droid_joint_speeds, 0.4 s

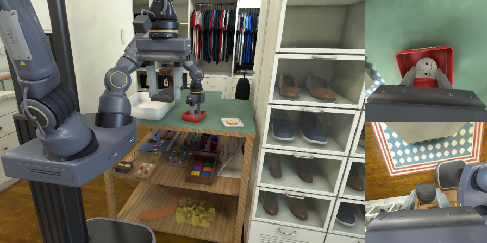R joints 2 7 15 94 -21 83 -69, 402 -218 1122, 0 0 -100, -100 9 0, 49. L joints 31 28 -9 102 -19 38 -51, 376 476 844, 0 0 -100, 44 90 0, 52. Torso joints 510. Base. Camera 549 -725 1243, -19 92 -34, 98 20 1

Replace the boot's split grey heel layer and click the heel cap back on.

[0.00, 0.00, 0.00, 0.00, 0.00, 0.00, 0.00, 0.65, 0.00, 0.03, 0.00, 0.00, 0.00, -0.02, 0.00, 0.39, 0.000, 0.000, 0.000, 0.000]
